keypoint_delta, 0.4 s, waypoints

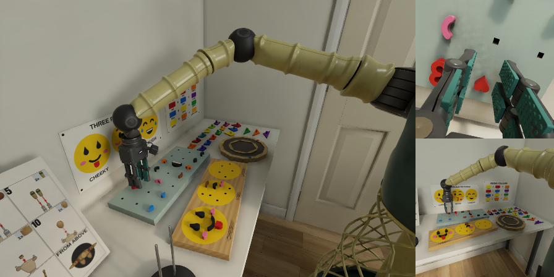R -245 443 583, 1 100 0, -39 0 -92, 32. Base. Camera 510, 0 43 90, 100 0 0

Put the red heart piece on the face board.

R491506499497500501497499501 B500500500
